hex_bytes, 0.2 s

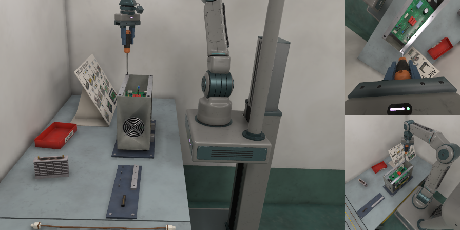R -189 237 1428, 0 100 -1, -67 0 -74, 33. Base. Camera 639, 2 38 93, 100 -6 0

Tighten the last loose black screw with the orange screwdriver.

80680A8007FE7EEBCFCB2800800800
